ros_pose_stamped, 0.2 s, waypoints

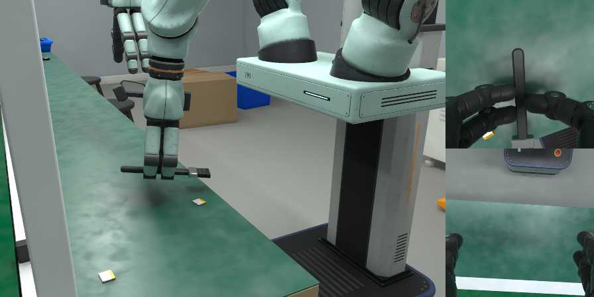R 554 -108 203, 0 0 -100, 0 100 0, 152, tips 0 -92 177, 15 90 178, -15 90 178. L 599 199 38, 13 -5 -99, -30 -95 1, 7, tips 0 16 157, 15 -13 159, -15 -14 159. Camera 821 896 341, -43 -84 -34, -89 46 -1
right_pose: {position: {x: 0.5540, y: -0.1078, z: 0.2033}, orientation: {x: 0.001, y: -1.000, z: 0.000, w: 0.001}}
right_gripper: {position: 0.1523}
right_thumb: {thumb_x: 0.0000, thumb_y: -0.0918, thumb_z: 0.1767}
right_index: {index_x: 0.0152, index_y: 0.0902, index_z: 0.1782}
right_middle: {middle_x: -0.0152, middle_y: 0.0902, middle_z: 0.1782}
left_pose: {position: {x: 0.5987, y: 0.1995, z: 0.0385}, orientation: {x: 0.986, y: -0.152, z: 0.067, w: 0.017}}
left_gripper: {position: 0.0075}
left_thumb: {thumb_x: 0.0000, thumb_y: 0.0165, thumb_z: 0.1575}
left_index: {index_x: 0.0152, index_y: -0.0133, index_z: 0.1594}
left_middle: {middle_x: -0.0152, middle_y: -0.0136, middle_z: 0.1590}

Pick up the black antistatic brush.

right_pose: {position: {x: 0.5538, y: -0.1077, z: 0.2033}, orientation: {x: 0.000, y: -1.000, z: 0.000, w: 0.000}}
left_pose: {position: {x: 0.5964, y: 0.2066, z: 0.0527}, orientation: {x: 0.977, y: -0.156, z: 0.139, w: 0.033}}
left_gripper: {position: 0.0000}
left_thumb: {thumb_x: 0.0000, thumb_y: 0.0031, thumb_z: 0.1496}
left_index: {index_x: 0.0152, index_y: -0.0014, index_z: 0.1535}
left_middle: {middle_x: -0.0152, middle_y: -0.0031, middle_z: 0.1539}
